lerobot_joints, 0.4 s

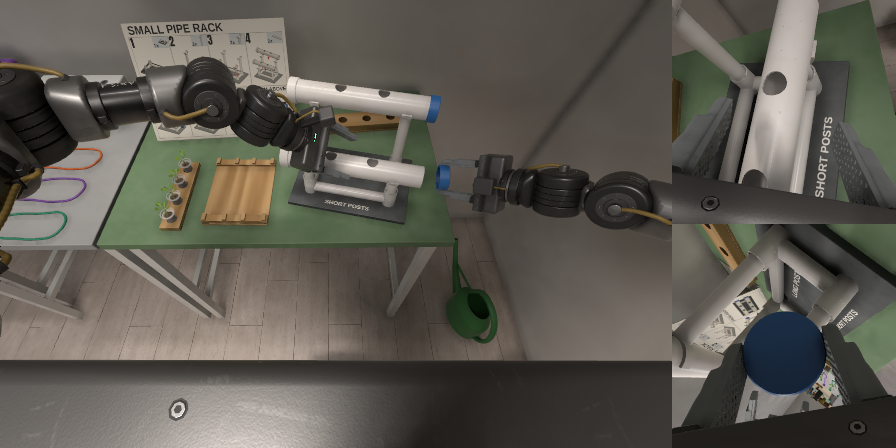R joints 59 64 -88 109 -8 -2 6, 555 -245 144, 55 69 -47, -64 -1 -77, 56. L joints 82 26 -94 98 -35 -5 -137, 570 -22 194, 22 -72 -66, -86 19 -48, 74. Torso joints 833. Base. Head 0 59. Camera 118 -1 663, 52 0 -85, 0 -100 0
{"right_j1.pos": 58.7, "right_j2.pos": 63.9, "right_j3.pos": -88.2, "right_j4.pos": 109.3, "right_j5.pos": -8.3, "right_j6.pos": -1.5, "right_j7.pos": 6.5, "right_grip.pos": 50, "left_j1.pos": 81.7, "left_j2.pos": 25.8, "left_j3.pos": -94.3, "left_j4.pos": 98.4, "left_j5.pos": -34.5, "left_j6.pos": -5.0, "left_j7.pos": -136.9, "left_grip.pos": 68, "t1.pos": 832.9, "forward.pos": 0.0, "left.pos": 0.0, "turn_left.pos": 0.0, "pan.pos": 0.1, "tilt.pos": 58.6}

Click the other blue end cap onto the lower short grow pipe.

{"right_j1.pos": 54.4, "right_j2.pos": 60.3, "right_j3.pos": -87.1, "right_j4.pos": 107.5, "right_j5.pos": -3.1, "right_j6.pos": -4.1, "right_j7.pos": 12.4, "right_grip.pos": 41, "left_j1.pos": 81.6, "left_j2.pos": 25.8, "left_j3.pos": -94.3, "left_j4.pos": 98.4, "left_j5.pos": -34.5, "left_j6.pos": -5.0, "left_j7.pos": -136.9, "left_grip.pos": 68, "t1.pos": 832.9, "forward.pos": 0.0, "left.pos": 0.0, "turn_left.pos": 0.0, "pan.pos": 0.0, "tilt.pos": 58.6}
